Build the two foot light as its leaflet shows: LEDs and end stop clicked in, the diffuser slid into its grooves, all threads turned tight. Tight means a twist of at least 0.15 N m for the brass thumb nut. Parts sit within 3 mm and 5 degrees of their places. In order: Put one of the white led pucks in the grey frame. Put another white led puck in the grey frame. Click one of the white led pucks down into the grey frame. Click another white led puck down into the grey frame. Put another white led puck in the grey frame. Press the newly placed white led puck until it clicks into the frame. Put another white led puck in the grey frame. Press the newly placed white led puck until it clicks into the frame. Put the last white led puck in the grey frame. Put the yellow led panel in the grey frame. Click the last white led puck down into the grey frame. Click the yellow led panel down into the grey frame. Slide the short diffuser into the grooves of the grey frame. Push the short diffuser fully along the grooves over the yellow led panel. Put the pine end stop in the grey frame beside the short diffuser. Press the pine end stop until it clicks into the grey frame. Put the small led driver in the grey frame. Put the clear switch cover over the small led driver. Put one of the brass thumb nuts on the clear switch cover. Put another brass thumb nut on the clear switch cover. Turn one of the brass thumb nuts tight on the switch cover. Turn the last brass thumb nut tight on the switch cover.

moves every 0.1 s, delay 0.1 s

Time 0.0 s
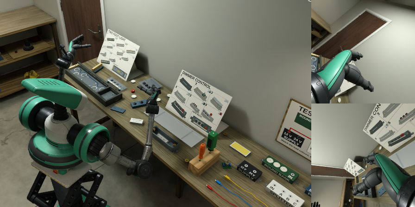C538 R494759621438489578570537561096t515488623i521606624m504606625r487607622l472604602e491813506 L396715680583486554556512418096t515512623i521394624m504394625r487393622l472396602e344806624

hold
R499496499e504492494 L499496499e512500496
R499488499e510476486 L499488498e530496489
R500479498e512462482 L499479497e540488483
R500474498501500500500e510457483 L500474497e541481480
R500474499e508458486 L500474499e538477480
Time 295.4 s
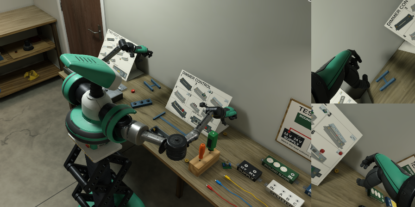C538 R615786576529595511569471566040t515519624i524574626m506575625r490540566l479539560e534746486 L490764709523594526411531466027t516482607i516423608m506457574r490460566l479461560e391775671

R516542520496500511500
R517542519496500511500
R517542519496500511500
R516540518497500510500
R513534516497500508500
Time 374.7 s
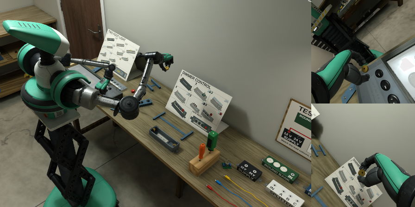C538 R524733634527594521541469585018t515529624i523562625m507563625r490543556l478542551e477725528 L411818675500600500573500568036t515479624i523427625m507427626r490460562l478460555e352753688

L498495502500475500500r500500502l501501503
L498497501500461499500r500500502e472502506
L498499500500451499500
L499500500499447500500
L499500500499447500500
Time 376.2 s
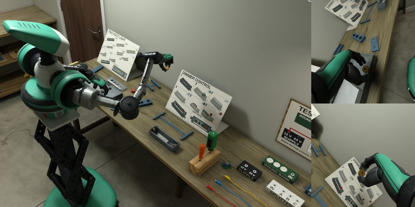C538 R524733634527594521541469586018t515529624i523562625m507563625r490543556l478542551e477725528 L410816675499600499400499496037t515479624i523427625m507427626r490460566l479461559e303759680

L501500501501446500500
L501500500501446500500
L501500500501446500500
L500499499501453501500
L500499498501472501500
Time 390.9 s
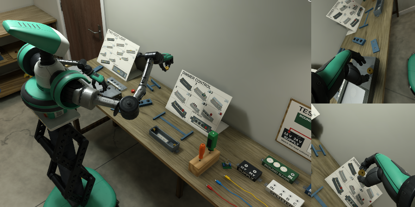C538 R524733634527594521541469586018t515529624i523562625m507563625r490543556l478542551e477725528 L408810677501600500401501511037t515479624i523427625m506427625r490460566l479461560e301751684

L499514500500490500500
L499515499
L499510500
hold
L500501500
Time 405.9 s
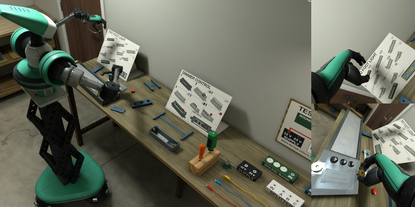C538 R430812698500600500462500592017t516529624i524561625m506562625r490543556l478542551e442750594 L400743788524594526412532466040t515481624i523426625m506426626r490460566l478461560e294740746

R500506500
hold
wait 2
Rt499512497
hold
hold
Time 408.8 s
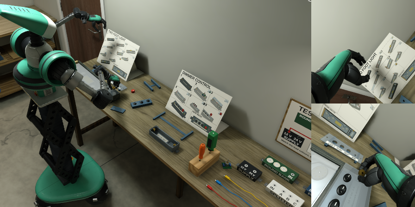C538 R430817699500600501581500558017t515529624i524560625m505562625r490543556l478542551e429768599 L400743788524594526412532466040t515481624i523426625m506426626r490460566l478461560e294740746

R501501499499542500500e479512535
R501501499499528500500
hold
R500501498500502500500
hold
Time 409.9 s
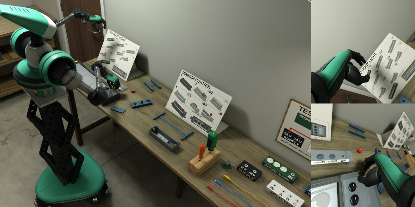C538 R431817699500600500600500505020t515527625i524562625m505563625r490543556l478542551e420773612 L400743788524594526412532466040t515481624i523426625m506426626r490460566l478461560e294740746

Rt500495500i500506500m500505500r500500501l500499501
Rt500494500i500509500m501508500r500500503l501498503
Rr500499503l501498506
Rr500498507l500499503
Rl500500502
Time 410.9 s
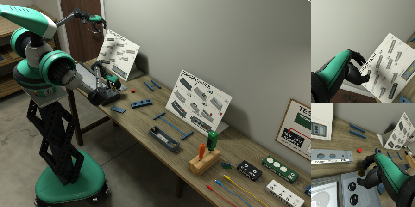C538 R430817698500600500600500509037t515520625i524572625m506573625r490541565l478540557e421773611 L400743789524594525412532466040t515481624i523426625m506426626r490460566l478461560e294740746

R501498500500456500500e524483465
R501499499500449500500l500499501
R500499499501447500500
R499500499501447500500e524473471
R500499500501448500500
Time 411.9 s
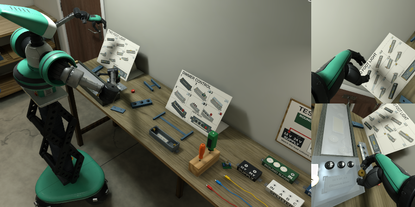C538 R430816698501600499482501598037t515520625i523573625m506573625r490541566l478539560e442750593 L400743788524594526412532466040t515481624i523426625m506426626r490460566l478461560e294740746

R501498501500455501500
R500499501500451501500
R500498502501449500500
R499499502501448500500
R499500501500447500500e487493555
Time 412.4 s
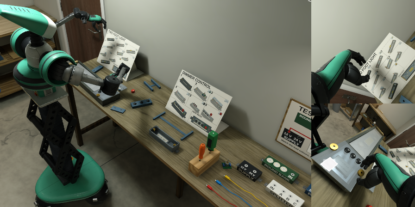C538 R431816698500600500414500551037t515520625i523573625m506573625r490541566l478539560e442748609 L401743788524594526412532466040t515481624i523426625m506426626r490460566l478461560e294740746

R500500500499447499500
R500499501499448499500
R500500500499448499500
R500500500500447499500
R500500500500449499500
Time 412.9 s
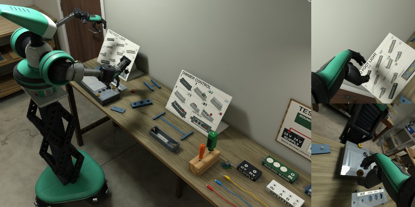C538 R430816698499600501409500459037t515520625i523573625m506573625r490541566l478539560e432744636 L400743789524594526412532466040t515481624i523426625m506426626r490460566l478461560e294740746

R500499500499466498500
hold
hold
hold
R501500500500500500500
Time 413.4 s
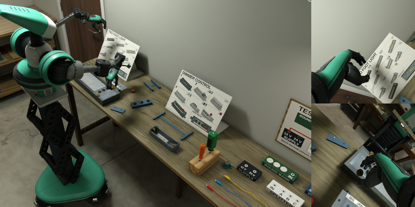C538 R430815698500600500440500420037t515520625i523573625m506573625r490541566l478539560e425742645 L400743788524594526412532466040t515481624i523426625m506426626r490460566l478461560e294740746

hold
hold
hold
R501503499t500503500i500499500m500498500
R502505499t500506500i500496500m500496500
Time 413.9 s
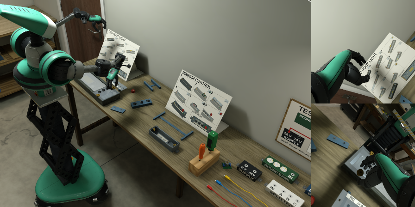C538 R430815699500600500440500420037t515520625i523573625m506573625r490541566l478539560e425742645 L400743789524594525412532466040t515481624i523426625m506426626r490460566l478461560e294740746

R501504500m500496500
Rt500505500i500496500m500496500
Rt500505500i500496500m500496500
Rt500505500i500496500m500496500
Rt500505500i500496500m500496500
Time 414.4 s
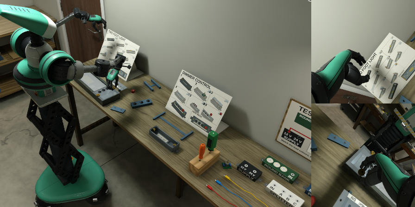C538 R431817699500600500440500420024t515528625i523568625m506567625r490541566l478539560e424743646 L400743789524594526412532466040t515481624i523426625m506426626r490460566l478461560e294740746

R500500499500503500500t500502500i500496500m500496500
R500500499500518500500t500499499i500501500m500495500e509499492
R500500500500535500500t501506498i500499499m500499499
R501500500500544500500t501513497i500496499m500498499r500500497l501500498
R502500499500546500500t502517495i499493498m500496497
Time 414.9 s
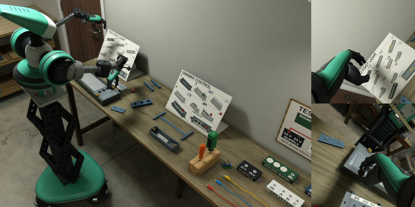C538 R431817699500600500421500438020t515529624i523565625m506563626r490541566l478539560e427743642 L400743789524594525412532466040t515481624i523426625m506426626r490460566l478461560e294740746

R501499498500546500500t503515496m500495498r500500497l501501497
R500499498501546501500t504514496i499493498r500500497e523507453
R500499498501545501500l501500498
R499499498500545500500r500500497l500500498
R499500498500546500500t505514496l500500498
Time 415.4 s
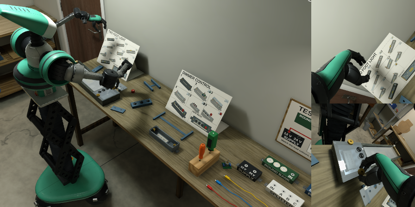C538 R431817698500600500401501517016t513532624i524565625m506563625r490540561l479540556e439747620 L401743789524594525412532466040t515481624i523426625m506426626r490460566l478461560e294740746

R499499498501546501500r500501497l500500498e510500454
R499499498501546501500
R498500499501545500500m500495498r500501498l500501498
R497500499500544500500e501500472
R496500499500544500500e492515475
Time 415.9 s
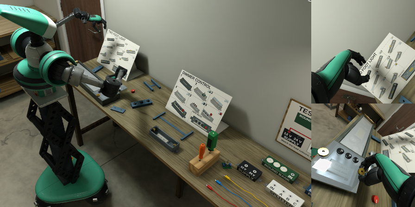C538 R431817698500600499447501585016t514532624i524565625m506562625r490541558l479540553e444747599 L401743788524594525412532466040t515481624i523426625m506426626r490460566l478461560e294740746

R497500500501544500500i498492498r499501499l500501499e484529480
R497500500501545500500
R497500501501546500500
R498499501500546499500
R498500502500546499500t506514496r500501499
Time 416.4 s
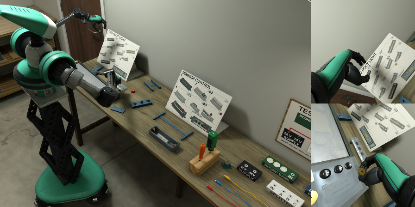C538 R431817697499600500525501597016t514532624i523565625m506562625r490542556l478542551e437758590 L401743788524594526412532466040t515481624i523426625m506426626r490460566l478461560e294740746

R498500502500546499500
R499499502500546499500
R499500503500546499500
R499500503500546499500
R499500503500544499500e476512538
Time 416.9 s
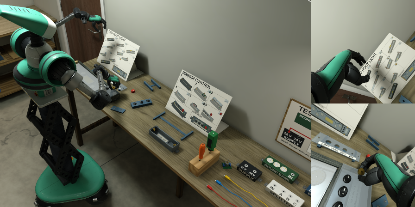C538 R430817697499600500589500546016t515531624i523565625m506562624r490543556l478542551e426771602 L400743788524594526412532466040t515481624i523426625m506426626r490460566l478461560e294740746

R500500502500529499500
hold
R500500502500502500500
hold
Rt504512497i499494499m500497499
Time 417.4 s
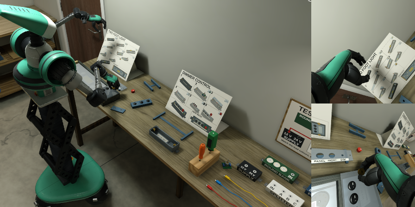C538 R430817698500600500600500505016t515532624i523565625m506562624r490543556l478542551e419774611 L400743788524594526412532466040t515481624i523426625m506426626r490460566l478461560e294740746

Rt501504499i500498500m500499500
Rt500499500i500501500m500501500
Rt500499500m500501500
Rt501499500i500502500m500502500
Rt501498500i500502500m500502500
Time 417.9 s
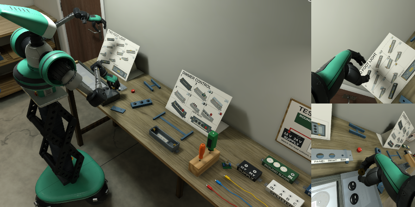C538 R430817698500600501600500505020t514529625i523566625m506563625r490543556l478542551e419774612 L400743788524594526412532466040t515481624i523426625m506426626r490460566l478461560e294740746

Rt501494500i500505500m500505500r500500501l500500501
Rt501491500i500507500m500509500r500498504
Rt500493500i500504500r500499503l501498505
Rt500497500m500504500r500498506l501499503
Rl501498504
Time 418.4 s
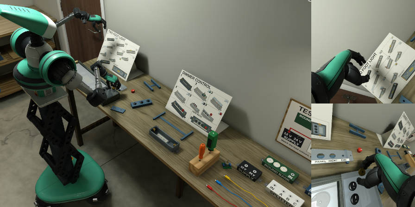C538 R430817698500600501600500505037t515521625i523573625m506573625r490541559l478540554e419774612 L400743789524594526412532466040t515481624i523426625m506426626r490460566l478461560e294740746

R501497499500493500500r500500504l501498503
R501494499500484500500r500500502
R501495499500470500500r500500502l500500502
R500498499500456500500r500500502
R500499499500449500500e527478462
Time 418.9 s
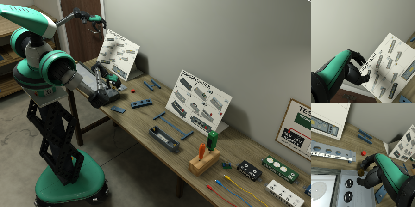C538 R430816698500600500593500537037t515521625i523573625m506573625r490540565l479538559e423772606 L400743789524594525412532466040t515481624i523426625m506426626r490460566l478461560e294740746

R500499499500447500500r500500501
R501499499500447500500l500500501
R501499500501448500500
R501499500501451501500
R501499500501454501500e520471501
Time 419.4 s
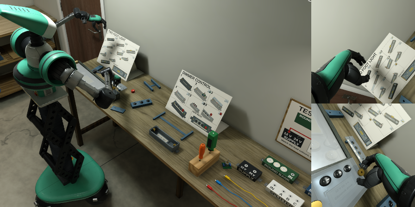C538 R430816698501600499523501597037t515521625i523573625m506573625r490540566l478539560e436760591 L400743788524594526412532466040t515481624i523426625m506426626r490460566l478461560e294740746

R501500500500456501500
R503500500500457501500
R501498501501455501500
R501499501501452501500
R500499501500449500500
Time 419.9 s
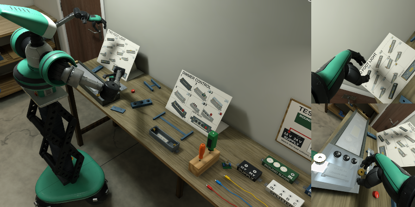C538 R431816698500600500444500583037t515521625i523573625m506573625r490540566l478539560e442750596 L401743788524594526412532466040t515481624i523426625m506426626r490460566l478461560e294740746

R500499501500448500500
R500499501500447500500
R500500501500447500500
R499500501500447500500e484485557
R499500500499447499500
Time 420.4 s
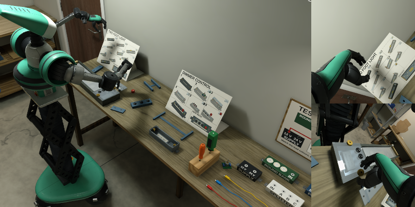C538 R431816698499600501400499502037t515521625i523573625m506573625r490540566l478539560e437750620 L401743788524594526412532466040t515481624i523426625m506426626r490460566l478461560e294740746

R500499500499447499500
R500500500499447499500
R500500500499452498500
R500500499499471498500
R501499499
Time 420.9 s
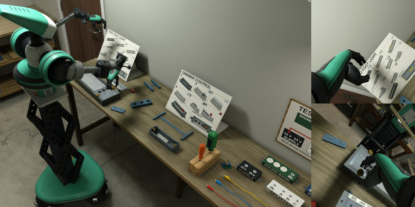C538 R430816698499600500437500422037t515521625i523573625m506573625r490540566l478539560e425743644 L400744789524594526412532466040t515481624i523426625m506426626r490460566l478461560e294740746

hold
hold
R501500500500500500500
R500500500
hold
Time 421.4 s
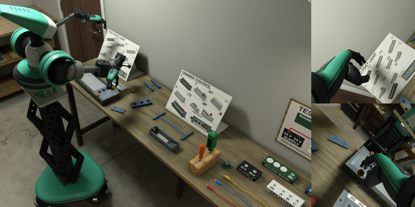C538 R431816698500600500440500420037t515521625i523573625m506573625r490540566l478539560e424743645 L401743788524594526412532466040t515481624i523426625m506426626r490460566l478461560e294740746

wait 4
R500501499
hold
hold
Rt500502500
R501502500t500506500i500495500m500496501
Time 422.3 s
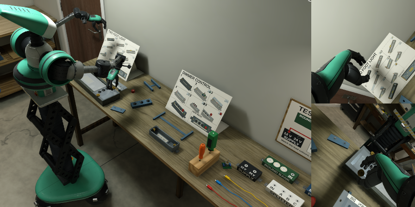C538 R431816698500600500440500420037t515521625i523573625m506573625r490540566l478539560e424743645 L400743788524594526412532466040t515481624i523426625m506426626r490460566l478461560e294740746

R501504500
R500503500t500506500i500495500m500495500
Rt500505500i500495500m500494500
Rt500505500i500495500m500494500
R500500500t500505500i500495500m500495500
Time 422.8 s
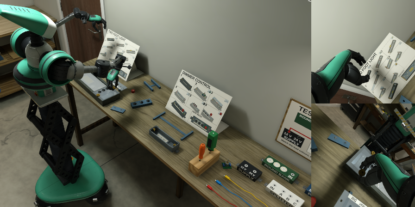C538 R431817698500600500439500420021t515529625i523565626m506566626r490540566l478539560e424743645 L400743788524594526412532466040t515481624i523426625m506426626r490460566l478461560e294740746

Rt500500499i500494500m500499500
R500500500500503500500t500504499i500498500m500497499
R500500500500518500500t500510497i499496498m500495497r500500498l501501498e508499492
R500500500500535500500t501512497i499496498m500494498r500500497
R501500499500544500500m500495498r500500497l501501497
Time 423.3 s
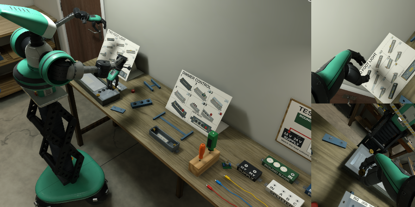C538 R431817698500600500426500432018t515530624i524563626m506564625r490540565l479539559e425743644 L400743788524594525412532466040t515481624i523426625m506426626r490460566l478461560e294740746

R501500499500545500500r500500497
R500499499500545500500i499494498m500494498r500500497l500500498e523509457
R500499499501545500500t502512497r500500497l500500498
R501500499501546501500t502513496i499493498m500493497r500500497l500500498
R501500499501546501500t502514496r500501497l500501498e514506452
